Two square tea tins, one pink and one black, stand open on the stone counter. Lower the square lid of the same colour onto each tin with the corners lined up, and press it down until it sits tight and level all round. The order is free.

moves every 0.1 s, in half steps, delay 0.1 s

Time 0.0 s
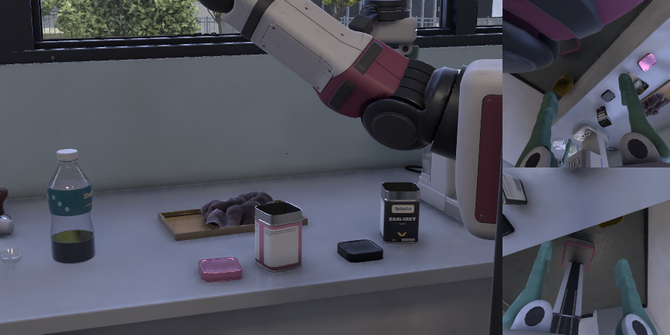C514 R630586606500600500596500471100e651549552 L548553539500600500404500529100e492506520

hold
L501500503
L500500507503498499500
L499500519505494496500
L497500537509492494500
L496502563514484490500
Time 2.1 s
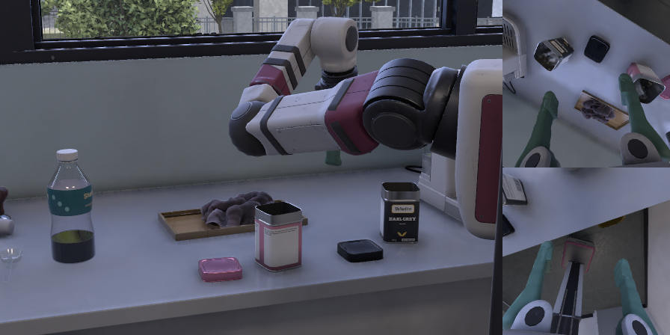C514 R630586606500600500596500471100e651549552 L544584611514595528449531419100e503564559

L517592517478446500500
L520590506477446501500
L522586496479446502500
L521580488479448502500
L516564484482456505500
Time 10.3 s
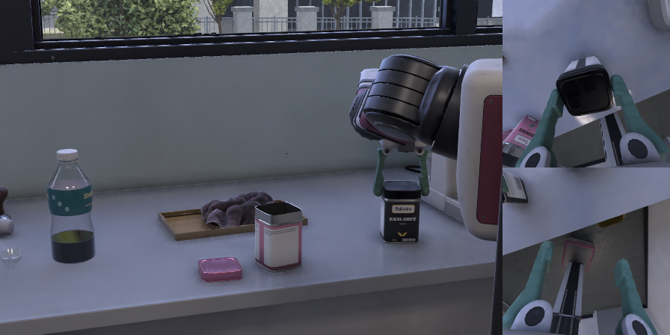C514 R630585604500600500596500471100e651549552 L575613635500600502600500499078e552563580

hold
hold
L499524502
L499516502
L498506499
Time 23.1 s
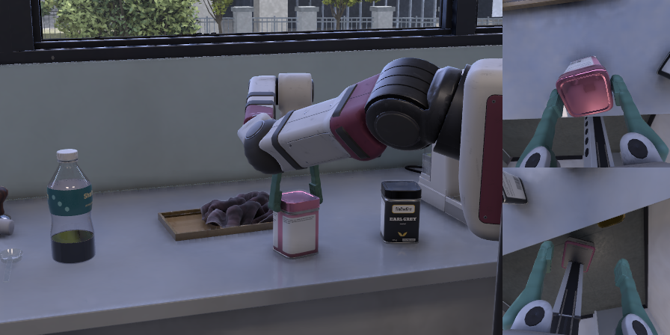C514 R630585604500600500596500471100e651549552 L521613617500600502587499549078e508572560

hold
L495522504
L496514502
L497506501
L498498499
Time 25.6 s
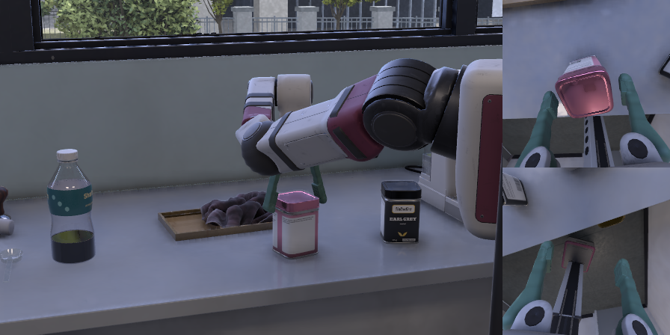C514 R630586606500600500596500471100e651549552 L521614617501600500587499549100e507572560

L499448497501500498500
L498428496504500498500
L498424499508500496500
L501432503507500493500
L503450502506500495500
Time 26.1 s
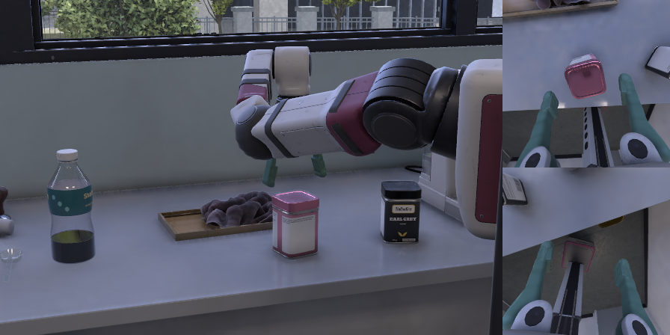C514 R630586606500600500596500471100e651549552 L521599617503600504587496549100e504565561

L503472502504500498500
L503488499
hold
hold
hold
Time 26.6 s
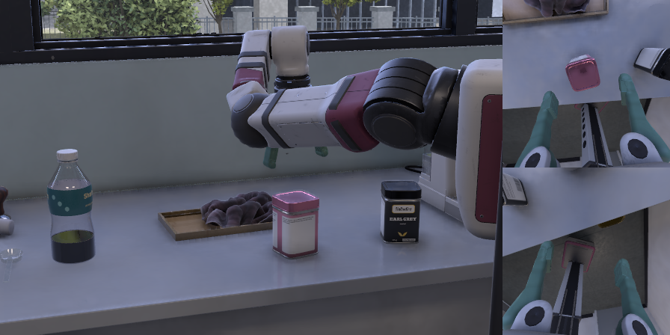C514 R630586606500600500596500471100e651549552 L521592617505600507587492549100e503561561

L500500500
hold
hold
hold
hold
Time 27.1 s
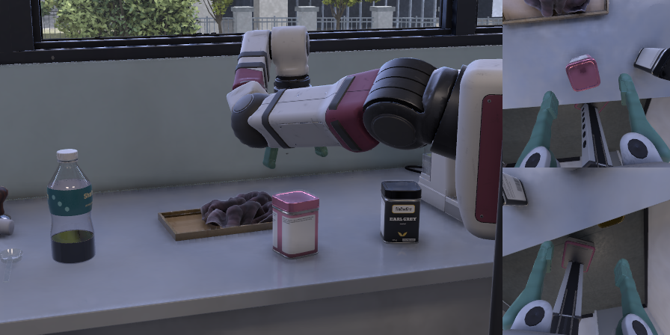C514 R630586606500600500596500471100e651549552 L521592617505600507587492549100e503561561

hold
hold
hold
hold
hold
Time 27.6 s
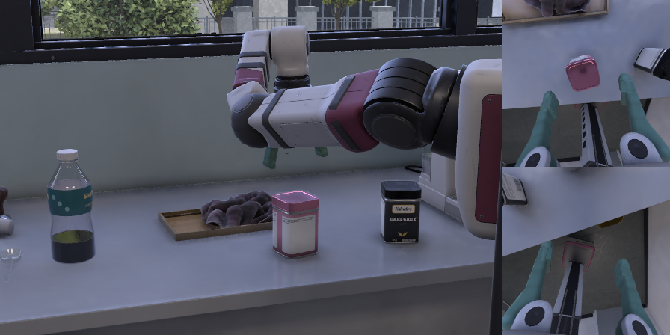C514 R630586606500600500596500471100e651549552 L521592617505600507587492549100e503561561

done
